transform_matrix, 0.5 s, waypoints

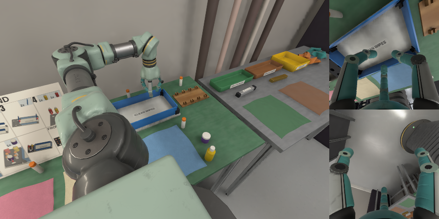R 259 -536 342, 0 0 -100, 0 100 0, 142, tips 0 -82 147, 71 41 147, -71 41 147. L 288 642 140, 1 0 -100, 100 2 1, 40, tips 0 28 147, 24 -14 147, -24 -14 147. Base. Head 62 45. Camera 58 73 617, 33 62 -71, 88 -47 0
right matrix: -1.000 0.001 0.004 0.259 0.001 1.000 0.000 -0.536 -0.004 0.000 -1.000 0.342; gripper: 0.142; thumb: 0.000 -0.082 0.147; index: 0.071 0.041 0.147; middle: -0.071 0.041 0.147
left matrix: -0.015 1.000 0.008 0.288 1.000 0.015 0.003 0.642 0.003 0.008 -1.000 0.140; gripper: 0.040; thumb: 0.000 0.028 0.147; index: 0.024 -0.014 0.147; middle: -0.024 -0.014 0.147
base: 0.000 0.000 0.000
head: 1.081 0.784

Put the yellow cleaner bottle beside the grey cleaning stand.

right matrix: -1.000 0.000 -0.003 0.265 0.000 1.000 -0.001 -0.536 0.003 -0.001 -1.000 0.341
left matrix: -0.014 1.000 0.003 0.293 1.000 0.014 0.003 0.642 0.003 0.003 -1.000 0.139; thumb: 0.000 0.028 0.146; index: 0.023 -0.014 0.146
head: 1.080 0.784
